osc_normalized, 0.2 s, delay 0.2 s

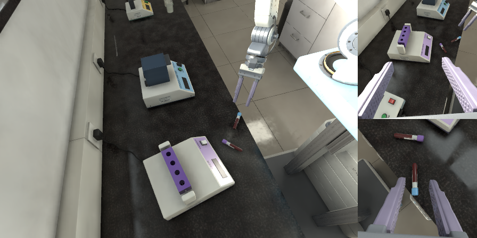R 480 -311 900, 37 44 -82, 72 -69 -5, 39. L 559 207 1199, 35 -75 -55, -91 -42 0, 80. Camera 756 95 1485, -3 -56 -83, -97 22 -12

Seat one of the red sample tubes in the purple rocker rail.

[0.000, 0.000, -0.062, 0.002, 0.000, 0.011, 0.02, 0.000, 0.000, 0.000, 0.000, 0.000, 0.000, -1.00]
